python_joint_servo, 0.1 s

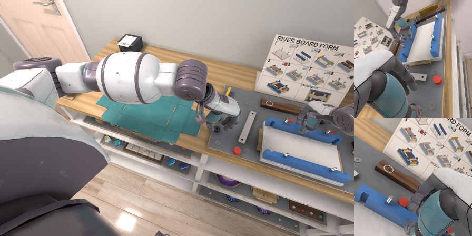R joints 57 46 -58 104 38 -65 40, 712 -175 84, 1 0 -100, 97 22 1, 22, tips 22 36 153, 30 79 155, 6 79 155. L joints 54 57 -61 134 49 -65 27, 481 100 146, 0 0 -100, -71 70 0, 33, tips 21 -32 153, 30 -85 155, 6 -85 154. Torso joints 554. Base. Camera 109 40 675, 49 32 -81, 55 -84 0
right.servo_j([0.987, 0.797, -1.014, 1.821, 0.658, -1.135, 0.705])
right.gripper.move(0.022)
right.move_thumb(0.022, 0.036, 0.153)
right.move_index(0.030, 0.079, 0.155)
right.move_middle(0.006, 0.079, 0.155)
left.servo_j([0.938, 0.992, -1.057, 2.347, 0.850, -1.132, 0.475])
left.gripper.move(0.033)
left.move_thumb(0.021, -0.032, 0.153)
left.move_index(0.030, -0.085, 0.155)
left.move_middle(0.006, -0.085, 0.154)
torso.move(0.554)
base.move(0.000, 0.000, 0.000)

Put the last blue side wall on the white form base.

right.servo_j([1.013, 0.808, -0.991, 1.851, 0.678, -1.194, 0.727])
right.gripper.move(0.035)
right.move_thumb(0.022, 0.031, 0.153)
right.move_index(0.030, 0.085, 0.155)
right.move_middle(0.006, 0.084, 0.155)
